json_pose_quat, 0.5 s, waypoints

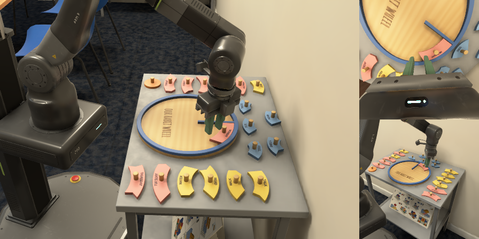R 564 19 69, -9 10 -99, 55 83 3, 25. Camera 747 -783 681, -27 77 -59, 94 34 2
{"arm": {"position": [0.564, 0.019, 0.069], "rotation": [0.059, -0.286, -0.956, -0.033], "gripper": 0.025}}

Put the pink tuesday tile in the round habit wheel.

{"arm": {"position": [0.517, -0.091, 0.069], "rotation": [0.015, -0.668, -0.744, -0.020]}}
